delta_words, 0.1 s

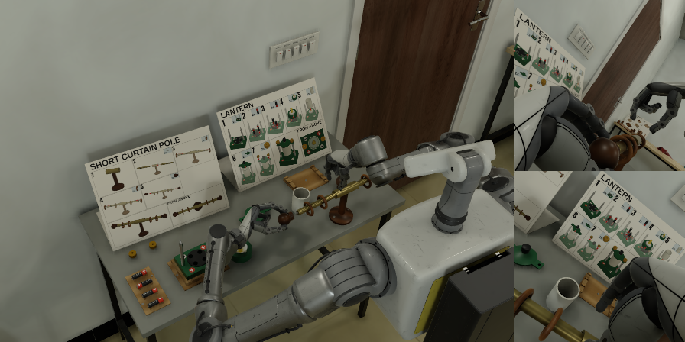R 266 1249 1286, 0 100 0, -53 0 85, 22, tips 14 24 134, 17 78 136, 7 47 80, -11 44 71. L 97 1314 1184, 97 19 14, 7 31 -95, 33, tips 14 -24 134, 26 -72 135, 7 -73 135, -11 -46 60. Base. Camera 1441, 1 68 73, 100 -1 0

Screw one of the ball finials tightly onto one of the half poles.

R left 14 down 18 near 10 tipaway 0 open 2t500498500i500498500m500500500r500500500 L right 0 tipaway 0 close 15t500483496i499508498m500509497r500501501 B500500500
